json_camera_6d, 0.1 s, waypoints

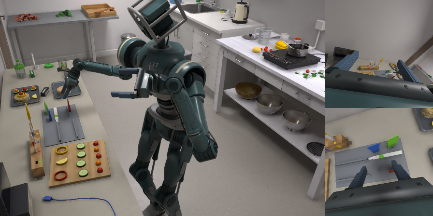R -599 -85 1780, -51 83 25, -39 -47 79, 71. L -161 -94 1076, -99 -2 17, 13 -76 64, 110. Base. Camera 1804, 0 -86 -51
{"right": {"position": [-0.599, -0.085, 1.780], "rotation": [-0.769, -0.302, -0.563, -0.391, -0.474, 0.789], "gripper": 0.071}, "left": {"position": [-0.161, -0.094, 1.076], "rotation": [-0.111, -0.655, -0.748, 0.128, -0.756, 0.642], "gripper": 0.110}, "base": [0.000, 0.000, 0.000]}

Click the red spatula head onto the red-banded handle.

{"right": {"position": [-0.593, -0.084, 1.810], "rotation": [-0.771, -0.297, -0.563, -0.394, -0.471, 0.789], "gripper": 0.071}, "left": {"position": [-0.161, -0.094, 1.076], "rotation": [-0.111, -0.654, -0.748, 0.127, -0.756, 0.642], "gripper": 0.110}, "base": [0.000, 0.000, 0.000]}
